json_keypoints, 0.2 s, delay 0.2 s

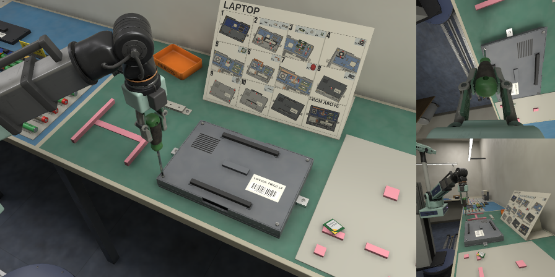R 397 -435 205, 0 0 -100, 97 -26 0, 31. Base. Camera -59 -847 820, 58 35 -74, 46 -88 -6
{"arm": {"points": [396.9, -435.0, 324.6, 372.2, -428.5, 204.6, 421.4, -441.6, 204.6]}, "base": [0.0, 0.0, 0.000]}

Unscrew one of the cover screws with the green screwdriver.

{"arm": {"points": [392.2, -435.6, 325.1, 389.3, -414.9, 205.1, 394.9, -456.2, 205.0]}, "base": [0.0, -0.2, 0.000]}
